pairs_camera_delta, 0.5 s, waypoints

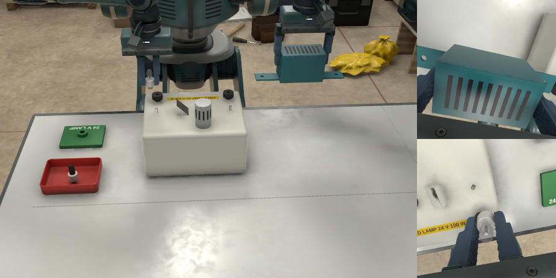R -138 -141 1193, -1 80 60, -100 3 -5, 21. L 214 -185 1172, 0 81 59, -100 3 -5, 100. Base. Camera 790, 0 -81 -59

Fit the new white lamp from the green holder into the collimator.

R: position x=+122 y=+10 z=-21 rotation rx=-0.3 ry=+0.2 rz=-0.2 grip=-8 | L: position x=+0 y=+0 z=+0 rotation rx=+0.0 ry=-0.2 rz=+0.1 grip=-6 | base forward=+0 left=+0 turn_left=+0.0
